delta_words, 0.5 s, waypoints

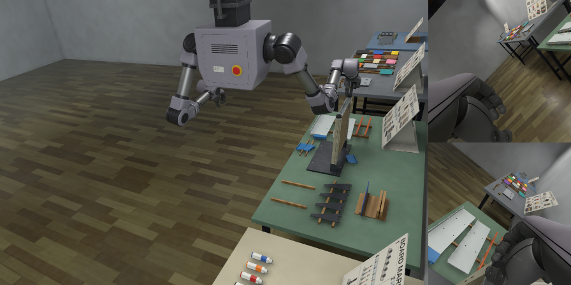R 682 755 1767, 0 100 1, 48 -1 88, 12, tips 21 32 123, 21 55 124, 5 62 126, -12 43 56, -28 40 51. L -44 800 1913, 4 96 27, -58 24 -78, 25, tips 15 -27 124, 22 -67 125, 5 -66 125, -11 -40 66, -27 -38 59. Base. Camera 1095, -5 49 87, 99 10 0

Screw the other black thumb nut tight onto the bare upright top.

R right 2 up 1 near 2 tipaway 0 open 28t495486501i502520500m500513499r500499505l500499505 L right 1 near 1 open 1t500500500i500499500m500500500r500500500l500500500 B500500500
